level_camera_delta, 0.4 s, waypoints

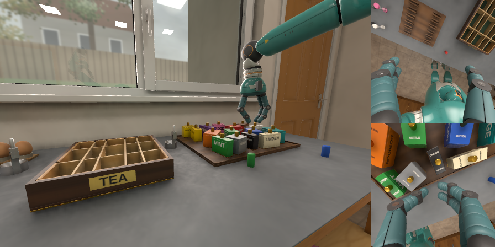R 253 66 512, 9 100 0, 99 -9 6, 18, tips 0 -18 145, 12 17 146, -12 16 146. L -378 -211 71, 0 100 0, 69 0 72, 126, tips 0 75 145, 12 -74 147, -12 -74 147. Base. Head -46 9. Camera 205, 0 16 99, 100 0 0

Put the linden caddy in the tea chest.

R605500565500470508500i500500500m500500500 L500500500 B500500500
